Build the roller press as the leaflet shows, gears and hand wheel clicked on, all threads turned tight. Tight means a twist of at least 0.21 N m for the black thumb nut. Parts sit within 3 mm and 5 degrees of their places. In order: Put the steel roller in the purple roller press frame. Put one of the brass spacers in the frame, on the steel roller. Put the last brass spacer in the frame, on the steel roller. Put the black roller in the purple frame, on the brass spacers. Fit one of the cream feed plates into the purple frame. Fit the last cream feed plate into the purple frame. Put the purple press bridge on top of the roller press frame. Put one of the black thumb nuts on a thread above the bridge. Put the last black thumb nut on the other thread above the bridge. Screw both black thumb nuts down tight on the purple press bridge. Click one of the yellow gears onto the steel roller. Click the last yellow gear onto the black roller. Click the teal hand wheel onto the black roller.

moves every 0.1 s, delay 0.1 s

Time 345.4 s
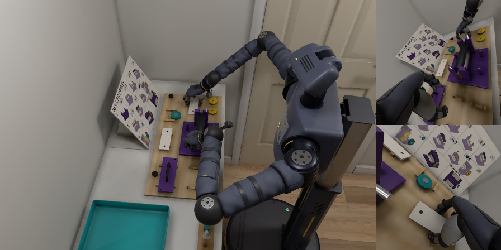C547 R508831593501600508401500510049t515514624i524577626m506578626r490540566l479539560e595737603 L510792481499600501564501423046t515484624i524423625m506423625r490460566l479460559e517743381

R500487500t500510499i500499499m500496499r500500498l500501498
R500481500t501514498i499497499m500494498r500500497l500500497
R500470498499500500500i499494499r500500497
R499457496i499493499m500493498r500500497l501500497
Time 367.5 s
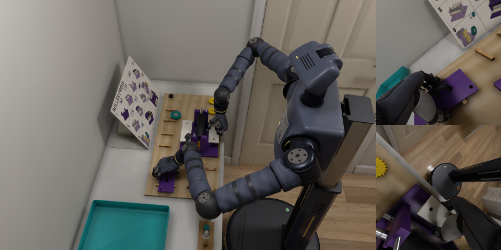C547 R528820530436575483577562485013t516531624i524560624m506557623r490543556l478542551e583742599 L477829476500600501600500491065t515493624i521412625m504412625r487412621l472416609e518762396

R500502500
R500503500
R500503500
R500503500
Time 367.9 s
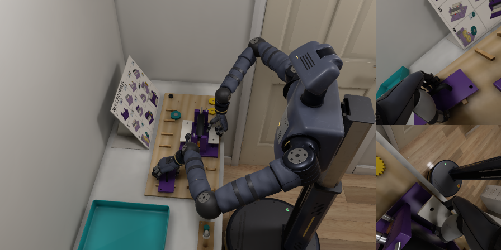C547 R528820530434573482575564483012t516532623i524560624m506557623r490543556l478542551e584743599 L477829476500600500600500491065t515493624i521412625m504412625r487412621l472416609e518762396

R500503500
R501502500500500500500
hold
hold
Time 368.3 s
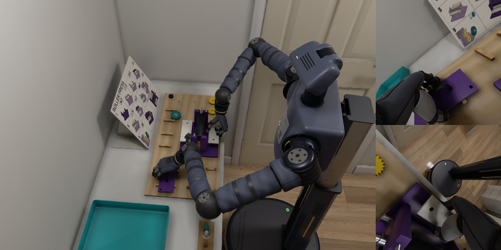C547 R528821530434573481575564483012t516532624i524560624m506557623r490542555l478542551e584743599 L477829476500600500600500491065t515493624i521412625m504412625r487412621l472416609e518762396

R501501500499500500500t501505499i500499500
R501500500498500500500t499500500i500499500
R501499500499500499500t500499500i500502500m500502500
R501498500499500498500i500500499m500501500
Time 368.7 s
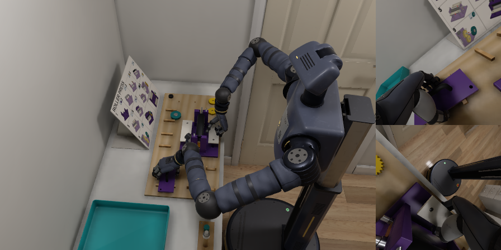C547 R528821530434572480575564482013t516531624i524561625m506557623r490542555l478542551e585743599 L477829476500600500600500491065t515493624i521412625m504412625r487412621l472416609e518762396

R501498499500500497500t501500500i500502500m500502500
R502498499501500496500t500501499i500500501m500501500
R502497499501499495500t500492500i500510501m500512501r500499502l500499501
R503497500501499494500t499495499i500507500m500508501r500498504l500500502
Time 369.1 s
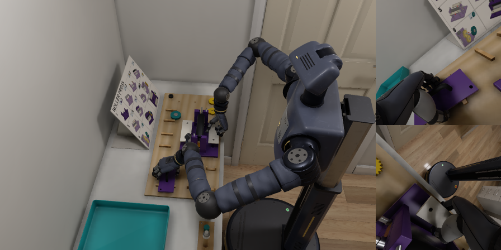C547 R529820530438576480578559482019t516527624i524563625m506559623r490543556l478542551e584743599 L477829476500600500600500491065t515493624i521412625m504412625r487412621l472416609e518762396

R502497500502499494500t499487500i500514500m500514501r500499503l500500503
R502497499503500493500t499497500i500504500m500506501r500499506l500499504
R502497499503500492500t500491501i500509501m501512501l501498505
R502496499503499492500t500498500i500503500m501505500r500499504l501498504
